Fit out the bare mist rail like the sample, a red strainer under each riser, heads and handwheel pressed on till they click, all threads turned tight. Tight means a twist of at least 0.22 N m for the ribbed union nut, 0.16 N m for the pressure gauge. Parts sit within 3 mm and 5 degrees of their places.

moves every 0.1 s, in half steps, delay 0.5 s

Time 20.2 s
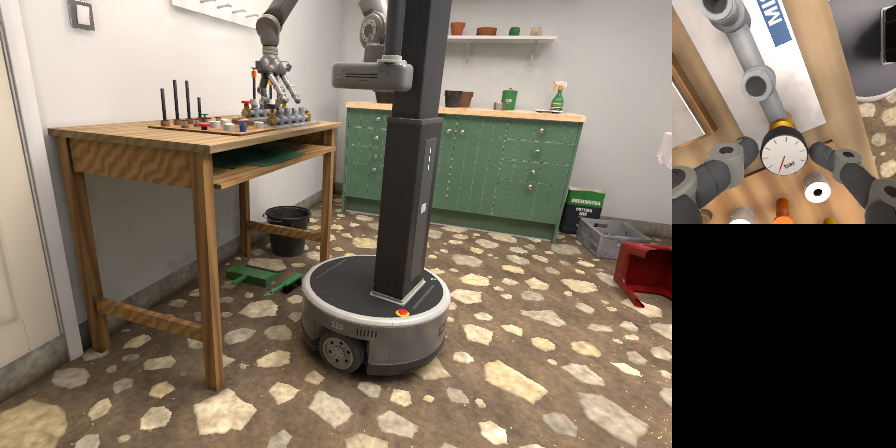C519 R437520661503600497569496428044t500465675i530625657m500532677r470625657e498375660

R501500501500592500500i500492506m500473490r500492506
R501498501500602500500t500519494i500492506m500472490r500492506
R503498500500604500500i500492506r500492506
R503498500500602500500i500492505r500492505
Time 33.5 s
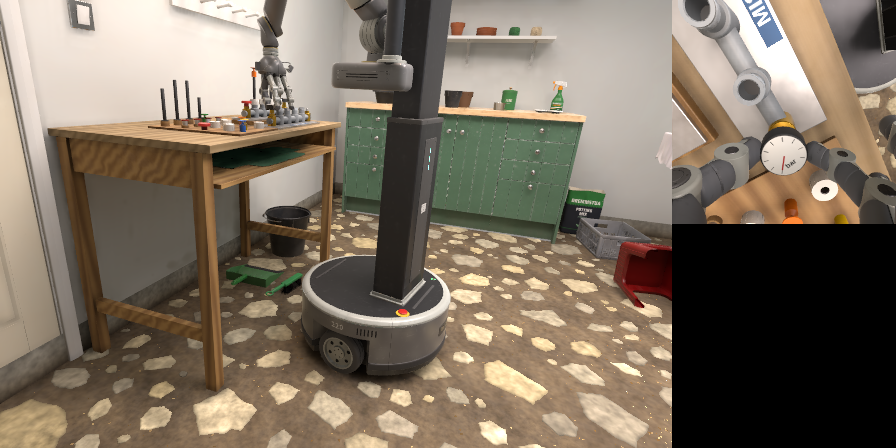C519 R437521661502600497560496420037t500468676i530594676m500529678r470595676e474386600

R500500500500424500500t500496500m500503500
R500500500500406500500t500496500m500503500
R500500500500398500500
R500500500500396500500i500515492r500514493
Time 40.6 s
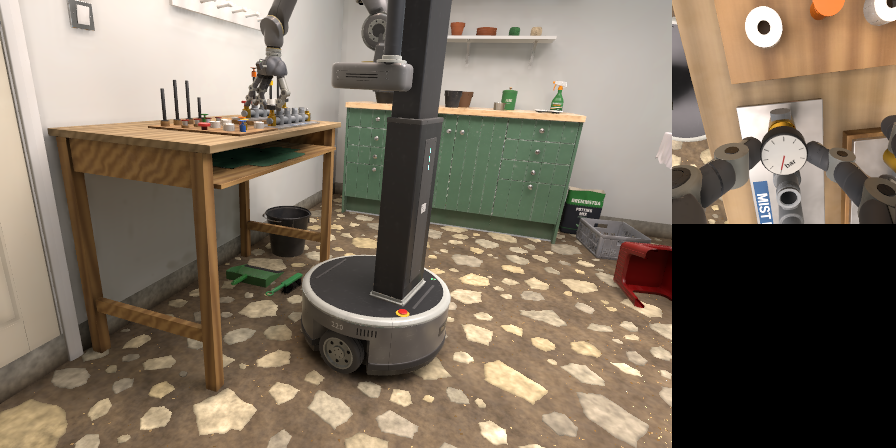C519 R437521661497600503424496565036t500469675i530595676m500528678r470603673e491371635

R500500500500602500500
R500500500500602500500
R500500500500602500500
R500500500500604500500
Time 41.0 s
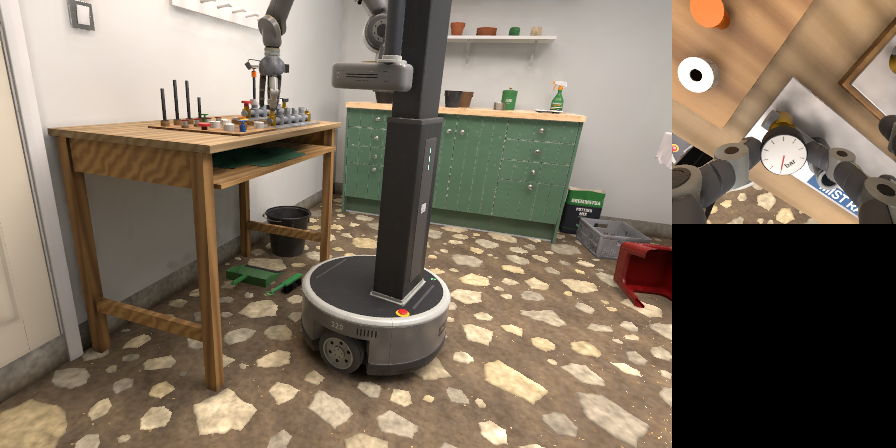C519 R437521661499600504493496600036t500469675i530594676m500528678r470603673e488372627

R500500500500602500500
R500500500500602500500
R500500500500602500500
R500500500500602500500
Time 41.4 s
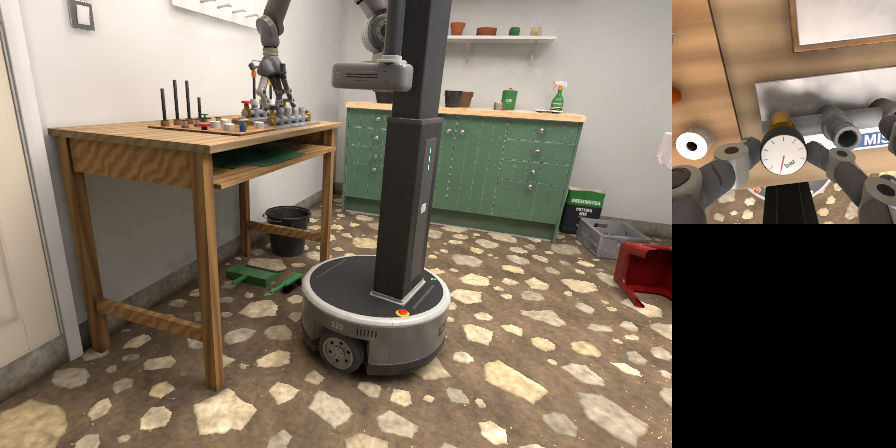C519 R437521661502600503566496575036t500469675i530594676m500528678r470603673e484375619

R500500500500596500500
R500500500500586500500
R501500501500570500500
R500500500500556500500
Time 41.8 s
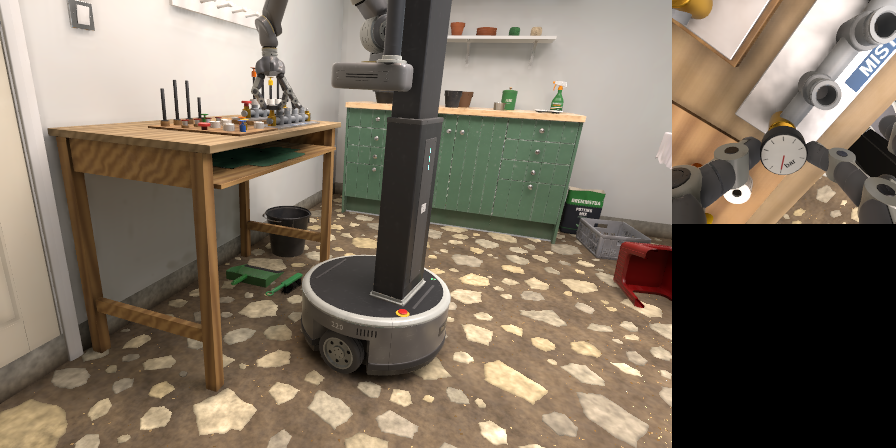C519 R437521661504600500600496505036t500469675i530594676m500528678r470603673e479379611

R500500500500552500500
R500500500500550500500
R500500500500544500500
R501500501500536500500e488520473
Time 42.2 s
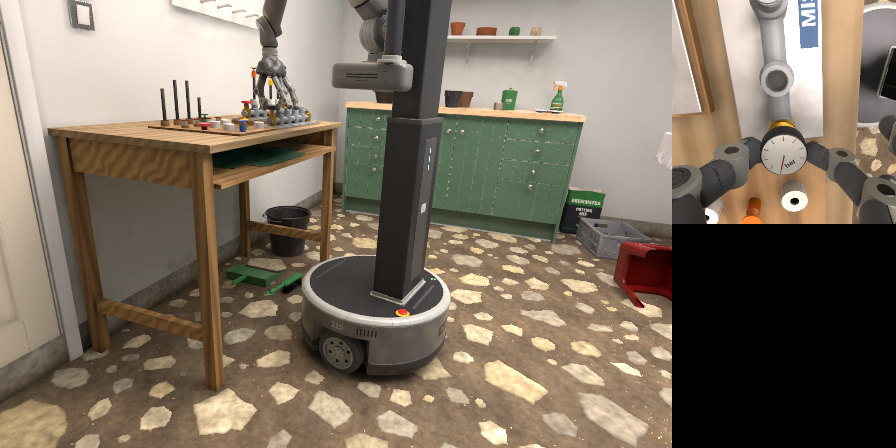C519 R437521661503600498581496442036t500469675i530594676m500528678r470603673e475384604

R501500501500522500500
Rt500518494m500472489
hold
hold
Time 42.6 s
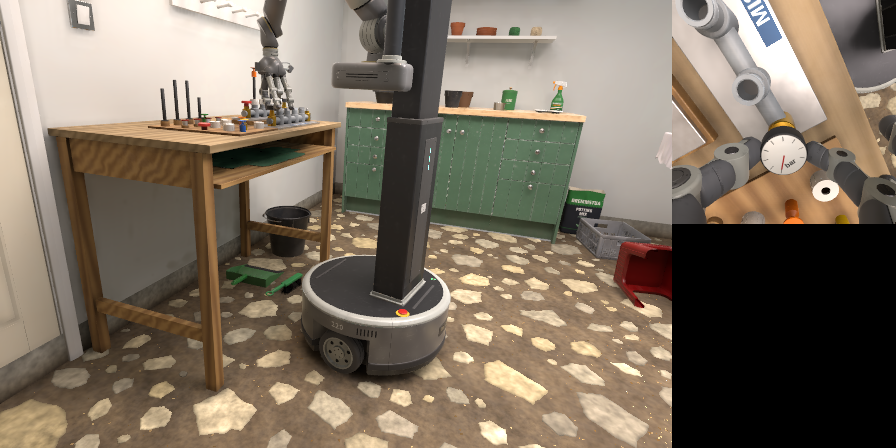C519 R437521661502600497555496416036t500469675i530594676m500528678r470603673e473387599

Rt500509498m500485496r500502499
Rt500500501m500499500r500501500
R500500500500502500500t500498500m500501500
R499500499t500497500m500502500
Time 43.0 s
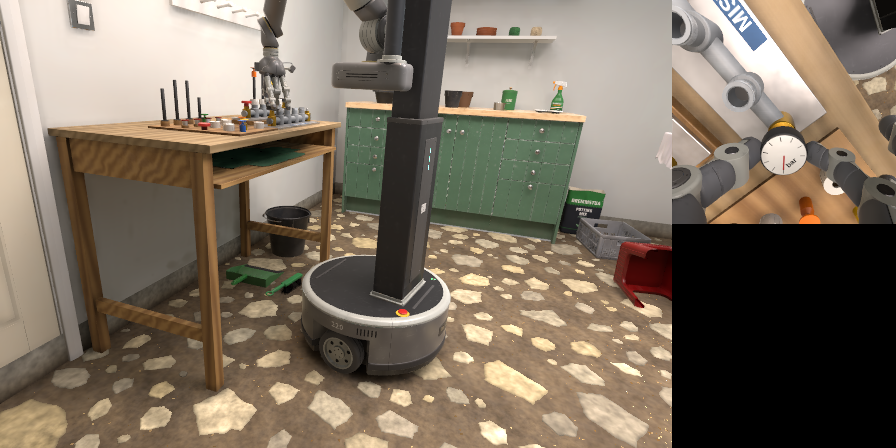C519 R437521661502600496547496412036t500469675i530594676m500528678r470603673e472389597

R490496495t500496500m500503500r500499501
R476494492500498500500t500494500i500509496m500507500r500506496
R447496487500492500500t500496500i500519490m500506500r500512492
R420500481499484499500i500518490m500504500r500516488
R403502484499476499500i500516489r500513490
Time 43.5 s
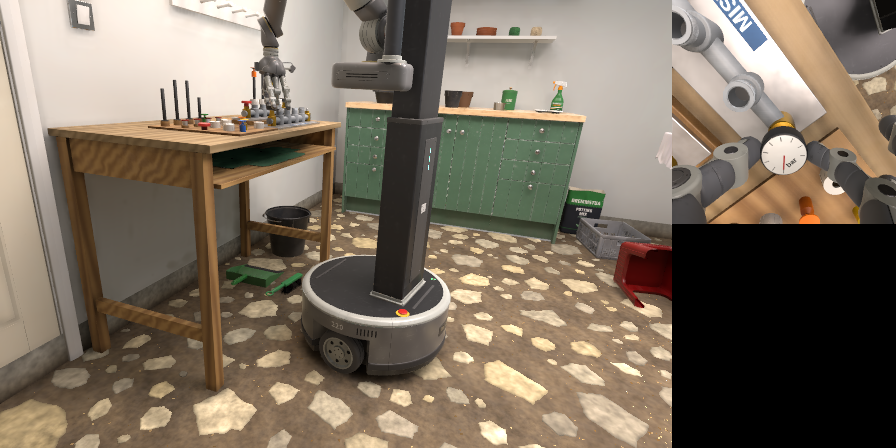C519 R437521661502600496547496412040t500467676i530594676m500530678r470604673e472389596

R399504488497468500500i500513491r500507494
R400506489497466500500i500510493r500505496
R400508489499466501500i500506495r500504497
R397510489499470501500i500502498r500505496
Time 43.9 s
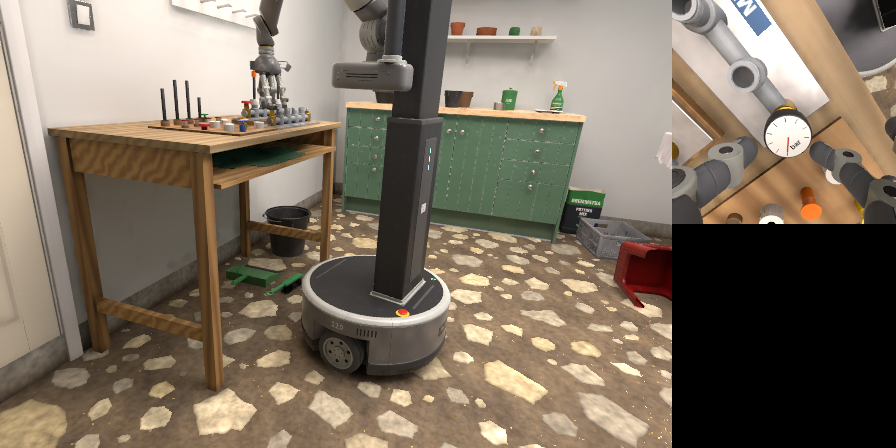C519 R429520659502600496551496414051t500462676i530607670m500536679r470609669e469393595

R400512492499476501500i500502498r500505496
R424518494r500505496
R455520495r500505495
R482512498500500503500
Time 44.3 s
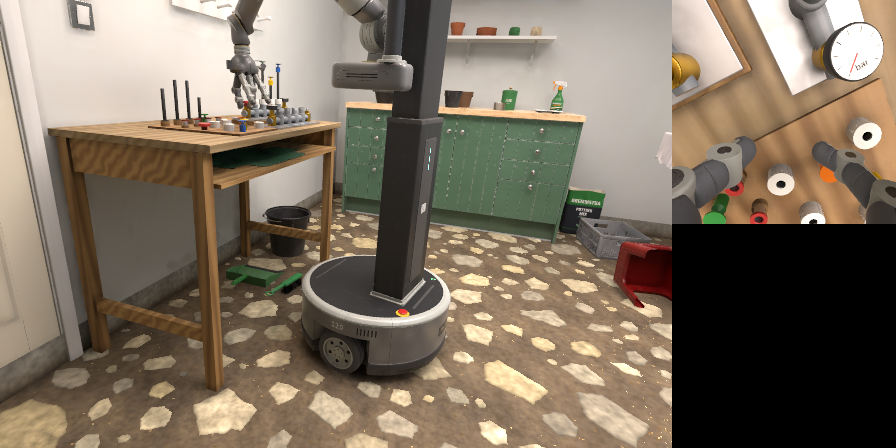C519 R406521656505600496570493429052t500462676i530623659m500537679r470616665e460401599

Rr500504496
Rr500503497
R500498500r500503497
R500502500t500504500m500495500r500504496
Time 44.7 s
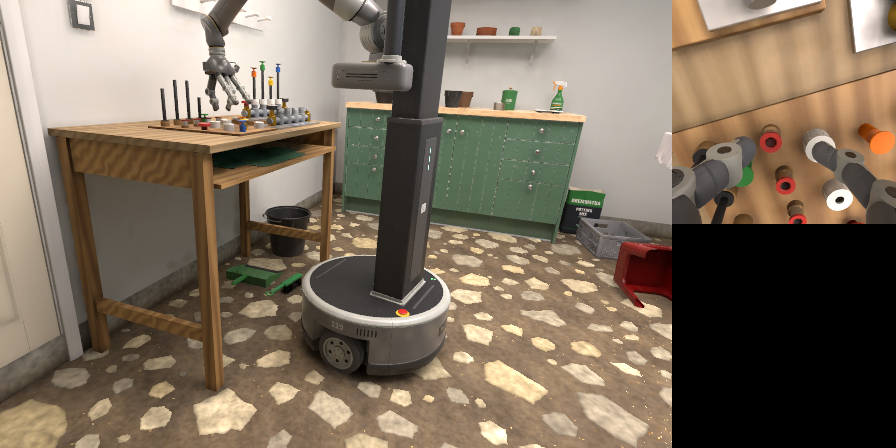C519 R387525654506600496579492439052t500462676i530624657m500537679r470622660e453412603

R500516503t500505500m500494500
R501530501t500505500
R500534500t500503499m500494498
R500528500t500513497i500495504m500481494r500503498
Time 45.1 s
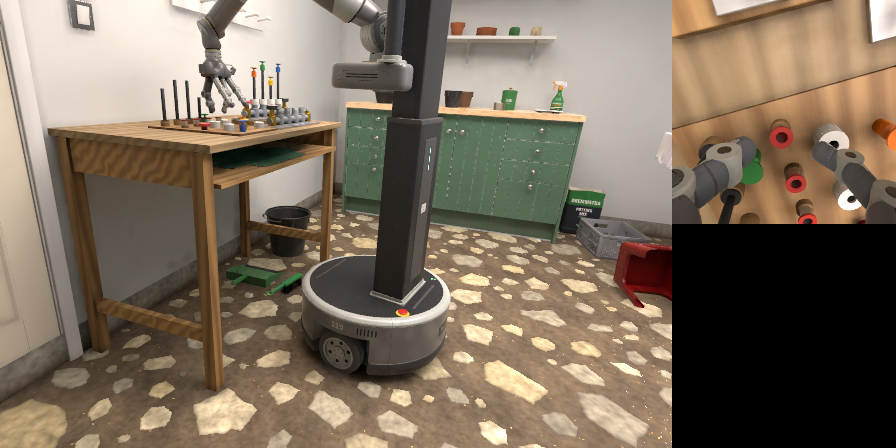C519 R386525654505600496579493439052t500462676i530624657m500537679r470620661e452412603

R501516501t500504499i500499500m500493498r500505495
Rt500510497i500495504m500486496r500502499
Rt500496501i500503497m500510503r500504496
Rm500510503
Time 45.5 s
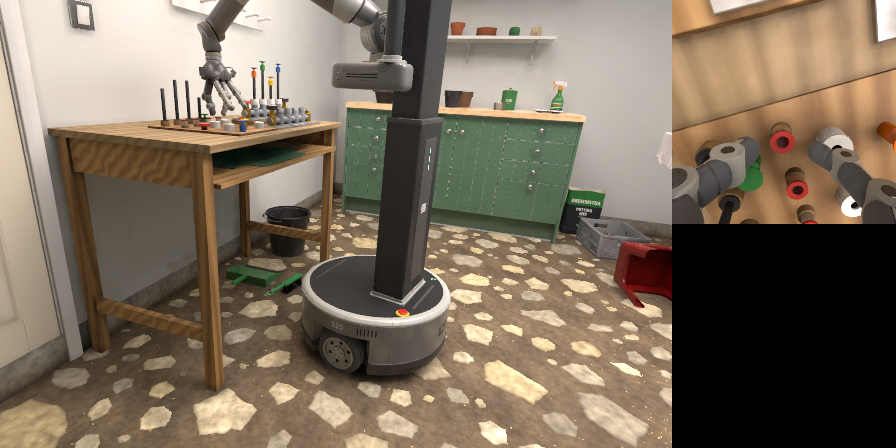C519 R386530654505600495579493439042t500466676i530624657m500531678r470619662e451415603

Rt500494502i500504497m500512503
Rt500497501m500505501r500501499
Rm500501501
Rt500503500m500496500
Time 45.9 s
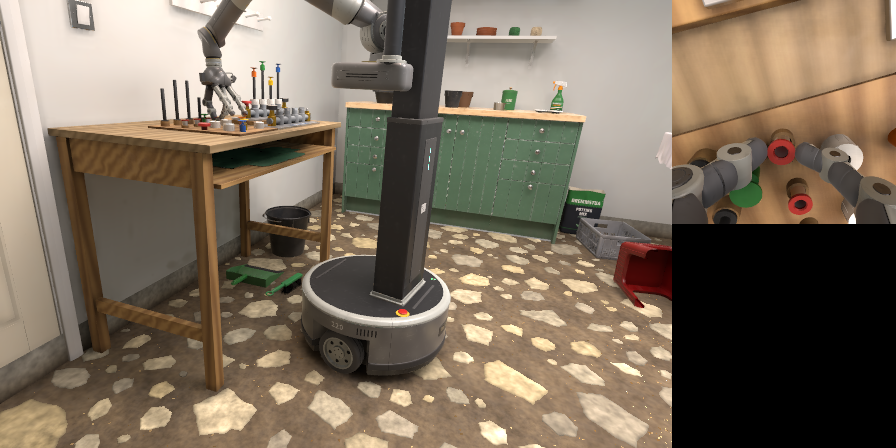C519 R386533654505600496579493439022t500473674i530621660m500519675r470622659e450416603

Rt500506500m500493500
Rt500503500i500498502m500495499r500498502
Rt500502500i500499500m500497500r500500501
Rt500504500m500495500
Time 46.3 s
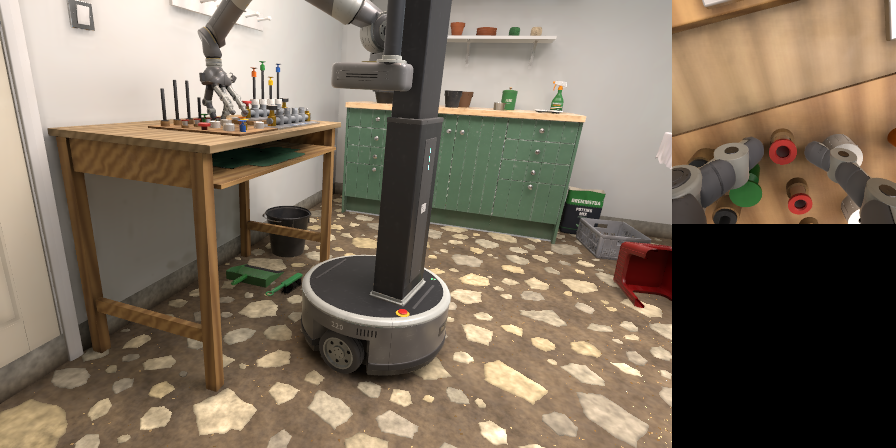C519 R386533654505600496579493439039t500468676i530625656m500530678r470625657e450416603

Ri500501499
Rt500504500
Rt500501500
Rt500503499i500497503m500494498r500500499
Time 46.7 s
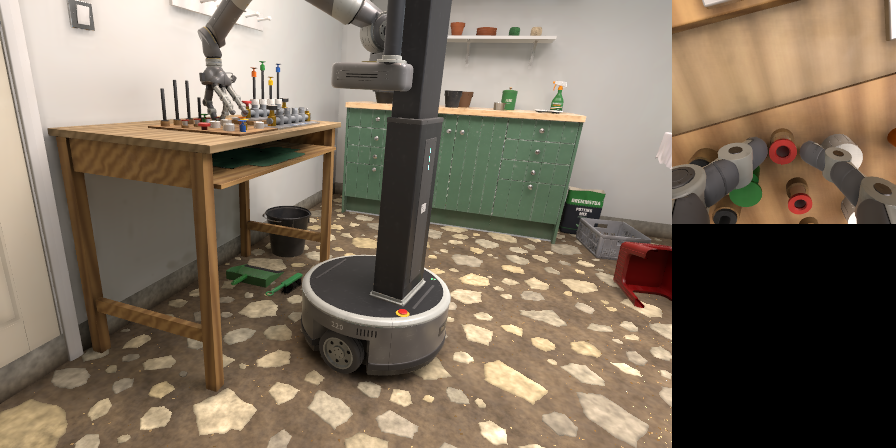C519 R386533654505600496579493439029t500472675i530624658m500525678r470624657e450416603

Rt500505498i500493506m500489496r500496503
R500498500t500506498i500493506m500488496r500492506
R500484500t500507498i500492506r500493505
R503466503i500492506r500496503
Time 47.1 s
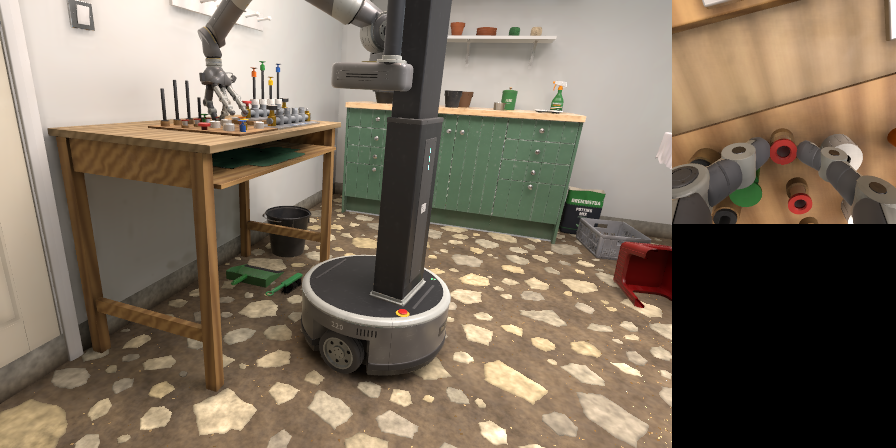C519 R386533654505600496579493439023t500475676i530625656m500522678r470623659e450416603

R519446509i500492506r500499501
R543434517i500492505
R571438527i500492505r500501499
R595454538i500492505
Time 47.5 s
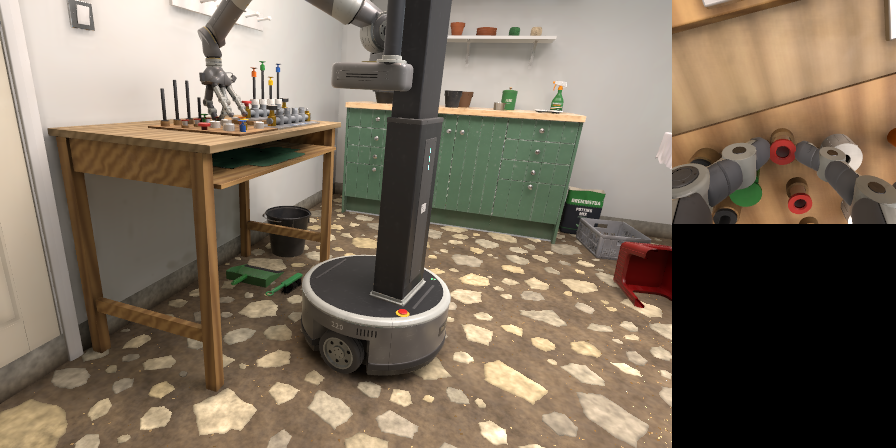C519 R386532654505600496579493439020t500476675i530618663m500519677r470610669e451415603

R605466542i500492505
R607474542i500492504r500497502
R610478542r500495503
R610480545
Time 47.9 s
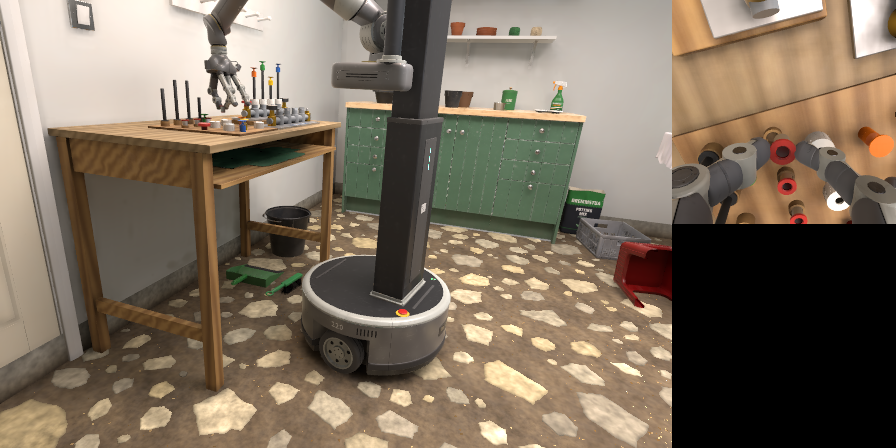C519 R395519658505600496579494439020t500476675i530608670m500520677r470608670e458403603

R609484544i500496502r500498501
R603490541r500498501
R577500533
R546510520
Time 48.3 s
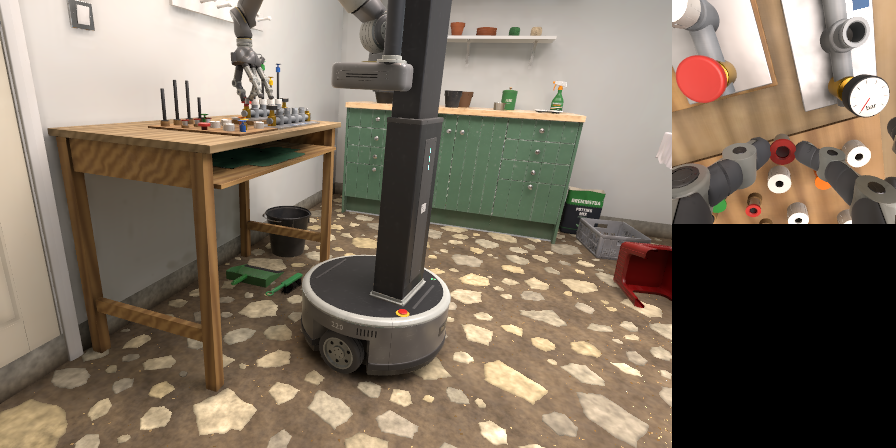C519 R419512667504600495579494439020t500476675i530598675m500520677r470606671e468390605

R519508509t500507498r500498501
R506502503
R501500501
Rr500498501
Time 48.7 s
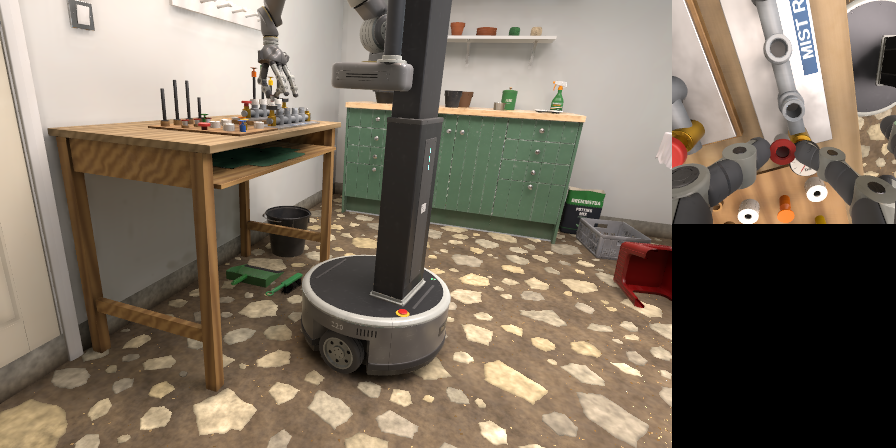C519 R440510675504600495579494439020t500476675i530595676m500520677r470603673e476381610

hold
hold
R503510500
R503522500500500503500
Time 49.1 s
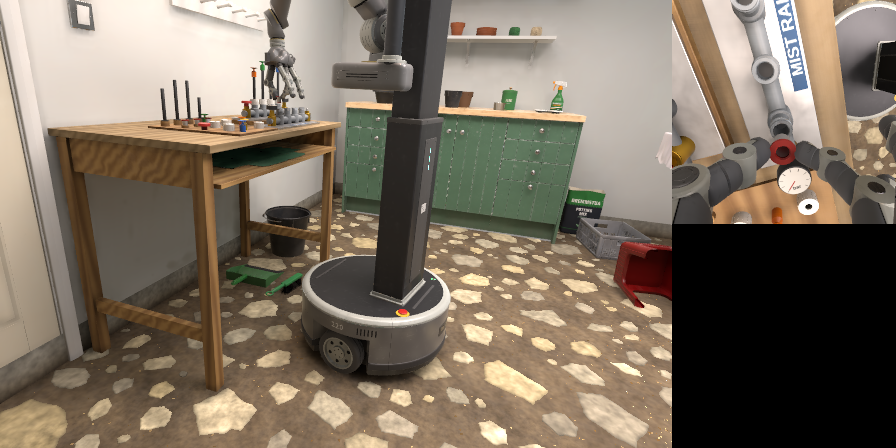C519 R443511676505600495579493439020t500476675i530594677m500520678r470601674e476381611

R503522500
R501518499
R500516497
R500516500
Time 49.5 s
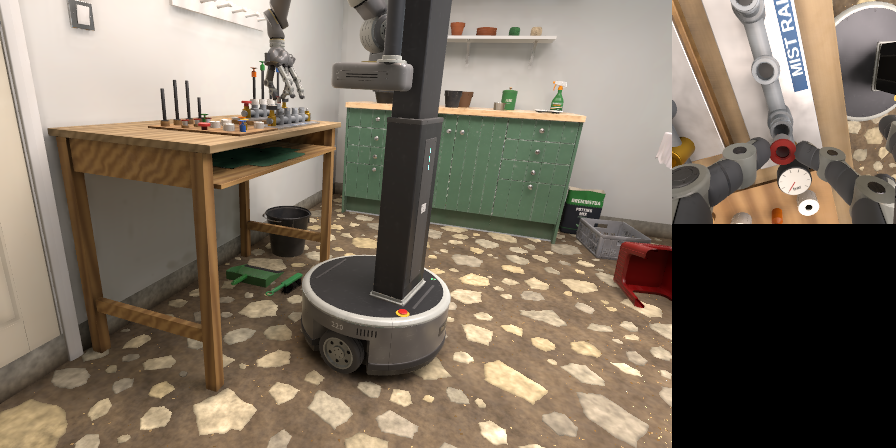C519 R443512676505600496579493439020t500476675i530594677m500520678r470600674e476382611

R501516501
R500518500
R500518500
R500514500
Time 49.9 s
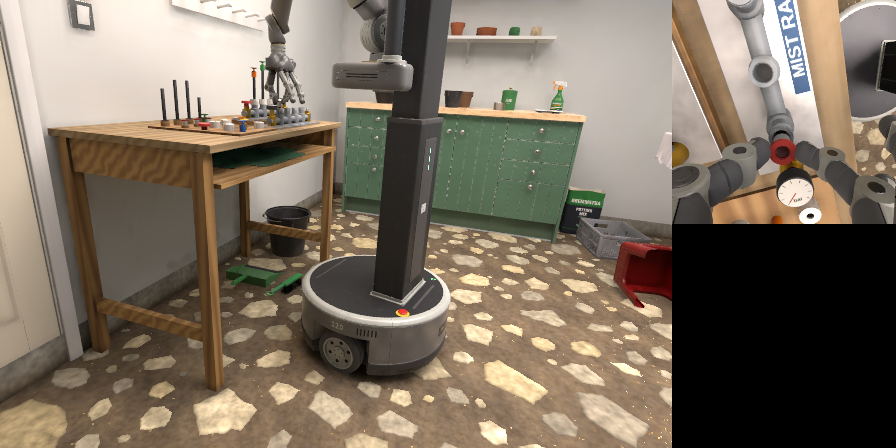C519 R443517676504600495579494439020t500476675i530594677m500520678r470600675e474383612

R500508500
hold
hold
Rt500505499m500493498r500499500
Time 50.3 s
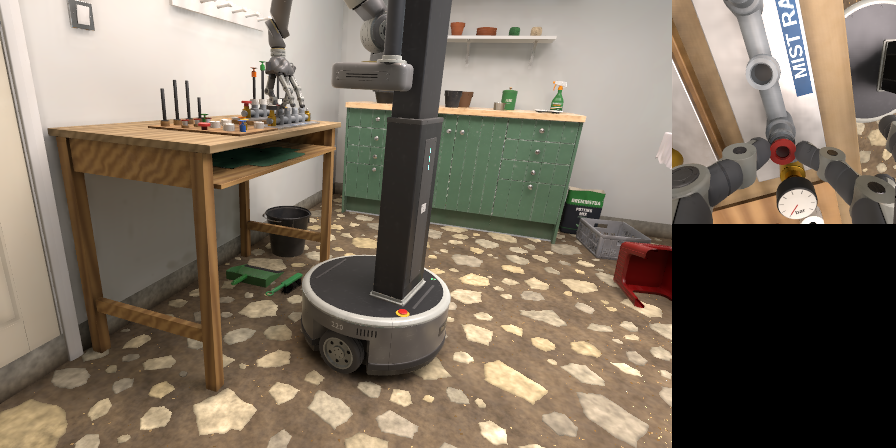C519 R443521676504600495579494439020t500476675i530594677m500520678r470600675e471385613

R500500500500498500500t500502499m500497499
Rt500499500m500501500r500501500
R500498500t500498500m500502500r500501500
R497488500t500497500m500503500
R489474497t500496500m500504500
R462464489i500502499m500504500r500501499
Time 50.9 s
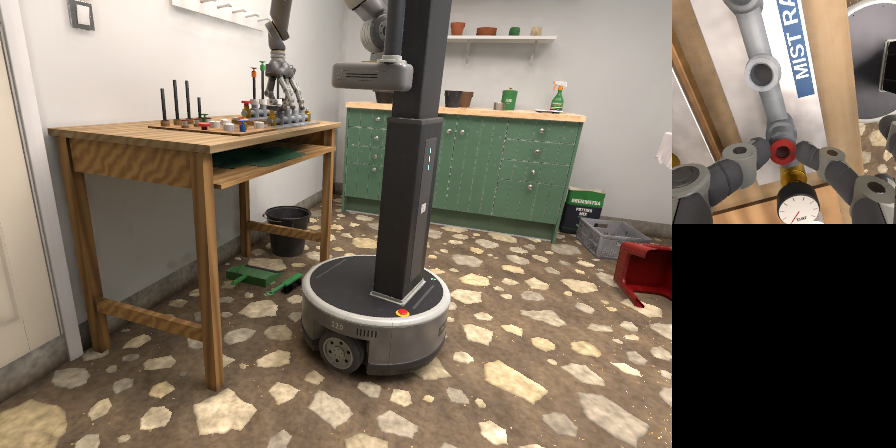C519 R443522676504600496579494440021t500476675i530594677m500520678r470599675e471386613

R434460479500498500500t500498500i500516491m500504500r500513492
R409462472i500517491r500515491
R398466469501498499500i500516490r500515490
R392470469500496500500i500516489r500510492
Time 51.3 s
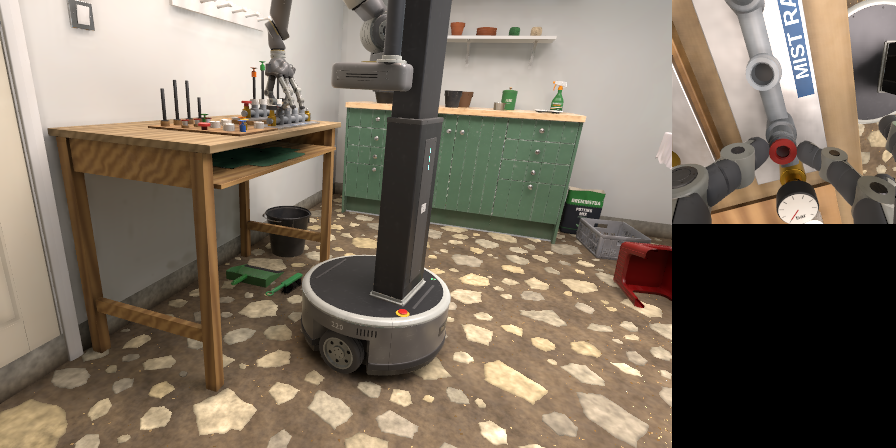C519 R443520676504600496580494440026t500473676i530594677m500523678r470600675e472384612

R391472467499496499500t500499500i500513490r500508493
R392476469499496499500i500510492r500508493
R392480469500494500500
R391482467i500504497
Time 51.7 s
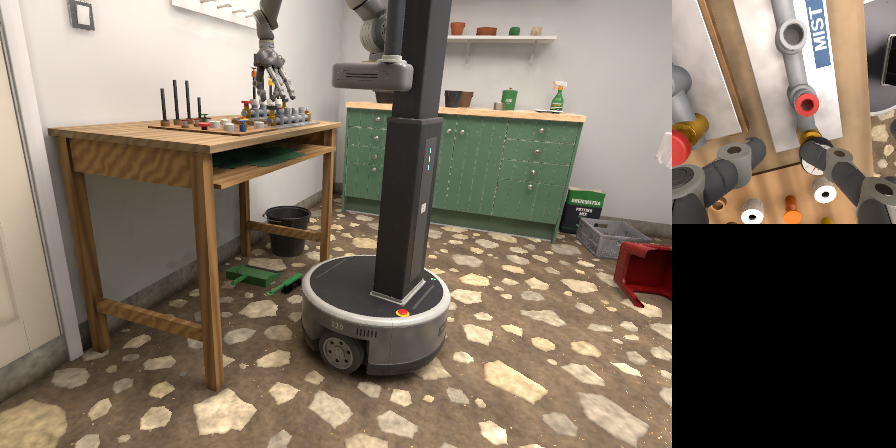C519 R427511671504600496580494441032t500471676i530609669m500527678r470612667e470387607

R391486467499496501500
R389496469499496501500i500501499
R394512470
R410540474499498501500
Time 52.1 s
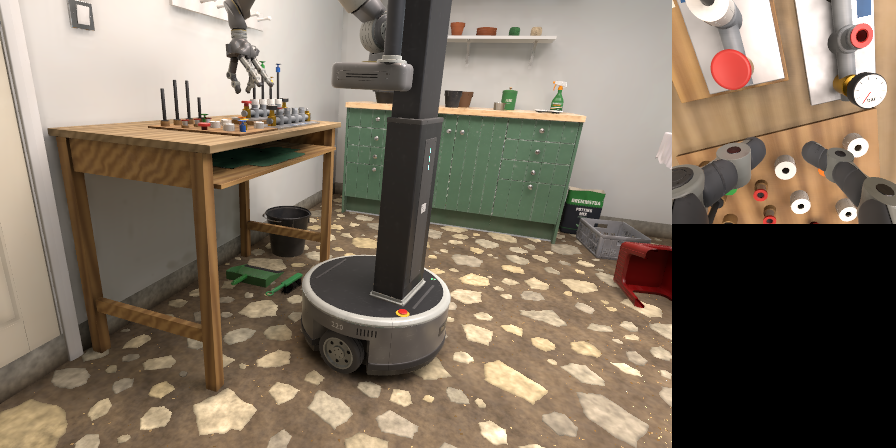C519 R402505664506600496582493443033t500470676i530622660m500527678r470622659e462396606

R433564480
R462564491500498503500
R487550498
R500524500
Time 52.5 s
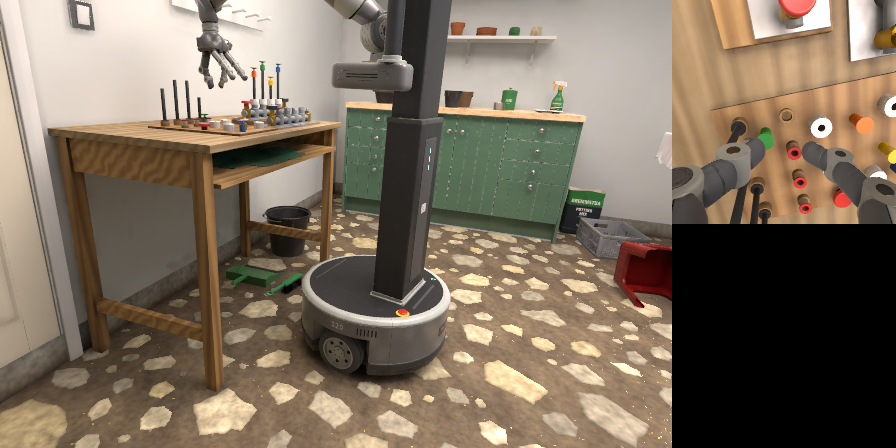C519 R378503657507600496584492446034t500470676i530625657m500527678r470624657e452410610

hold
R500500503
hold
R500500500
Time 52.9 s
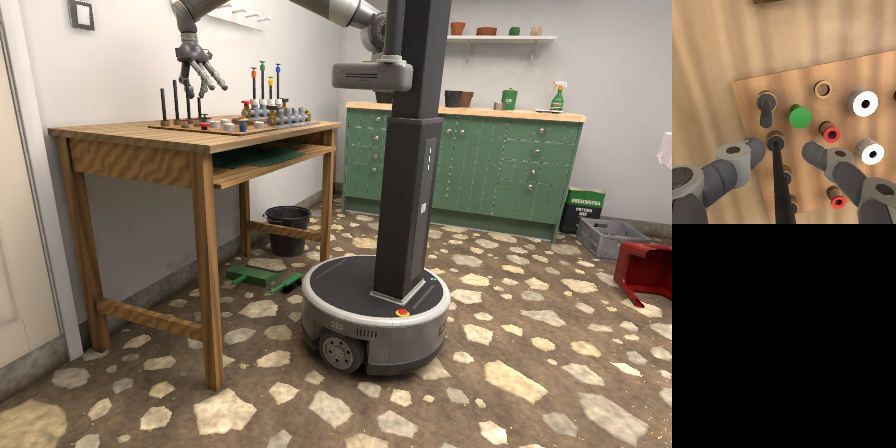C519 R365516653508600496584491447034t500470676i530624657m500527678r470624657e446423613

hold
R495504491t500502499m500496499
R485512475t500512497i500497503m500481494r500496504
R480516464t500503499i500499500m500495499r500501500
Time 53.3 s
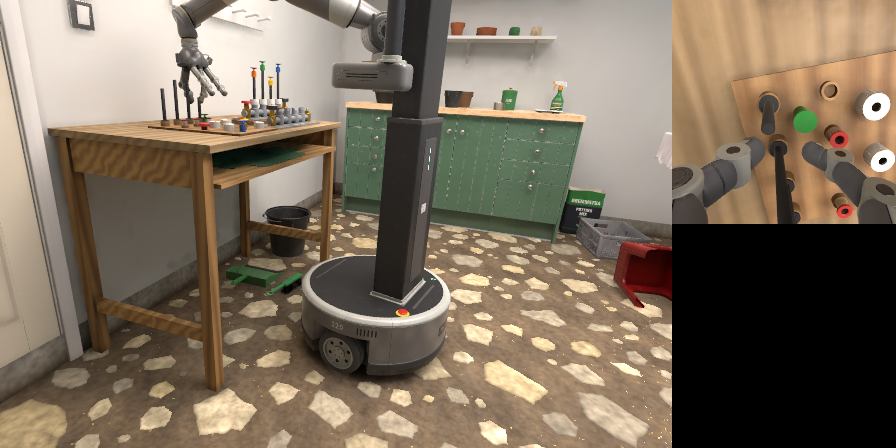C519 R366517653507600496584492447034t500470676i530624657m500527678r470624657e446423613

R479514465t500513496i500497502m500482494r500496504
R485510475t500497502i500502498m500508504r500502498
R493506490m500509503
Rm500512504
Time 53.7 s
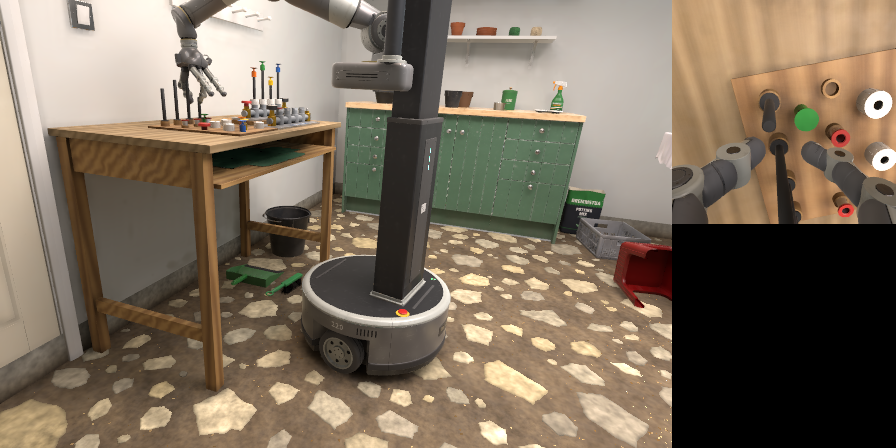C519 R364519651507600496584492447026t500473675i530624658m500522676r470624658e445424612

Rt500497501
hold
hold
hold
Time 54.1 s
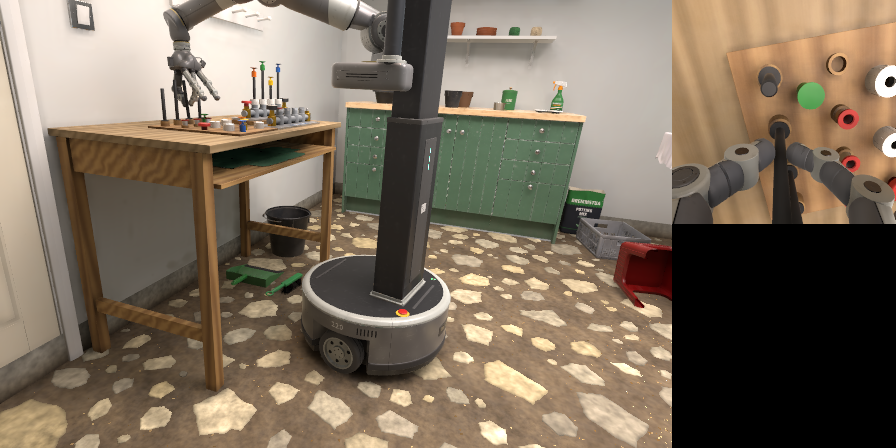C519 R361521645507600496584492447019t500477675i530624657m500519677r470622660e444428611

hold
hold
hold
hold
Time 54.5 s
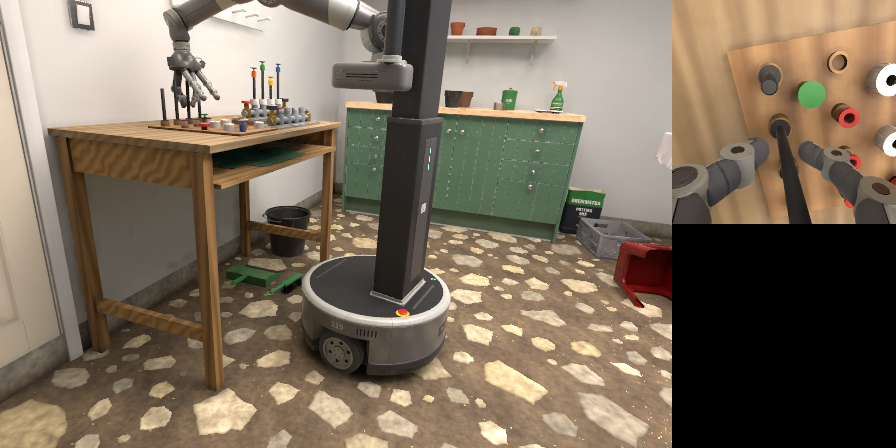C519 R361521645507600496584492447027t500474676i530625657m500524678r470622659e444428611

hold
hold
hold
hold
